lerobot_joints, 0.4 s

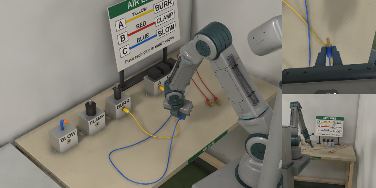R joints -24 30 -17 126 -47 24 117, 499 -22 923, 20 -40 -89, -90 -44 -1, 15. Torso joints 558. Base. Camera -625 1026 2147, 65 -48 -59, -60 -80 0
{"j1.pos": -24.3, "j2.pos": 29.9, "j3.pos": -17.1, "j4.pos": 126.1, "j5.pos": -46.6, "j6.pos": 23.9, "j7.pos": 116.7, "grip.pos": 13, "t1.pos": 558.3, "forward.pos": 0.0, "left.pos": 0.0, "turn_left.pos": 0.0}

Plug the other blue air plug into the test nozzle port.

{"j1.pos": -33.7, "j2.pos": 29.8, "j3.pos": -13.1, "j4.pos": 124.1, "j5.pos": -49.4, "j6.pos": 24.5, "j7.pos": 114.4, "grip.pos": 0, "t1.pos": 558.4, "forward.pos": -0.1, "left.pos": 0.0, "turn_left.pos": 0.0}
